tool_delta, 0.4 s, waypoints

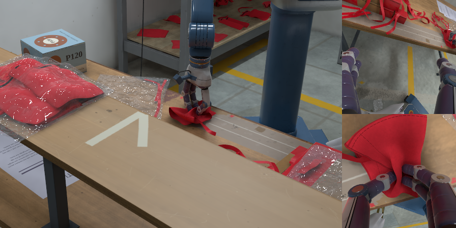R 90 821 1473, -2 100 1, -57 -2 82, 6, tips 0 -11 143, 12 12 145, -12 11 145. L 594 686 1424, -66 57 -49, -73 -33 60, 126, tips 0 75 145, 12 -74 147, -12 -74 147. Camera 1598, 1 49 87, 100 -2 0

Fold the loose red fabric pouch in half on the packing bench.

R500498494500499500526t500484502i500512502m500515502 L500500501500500500500
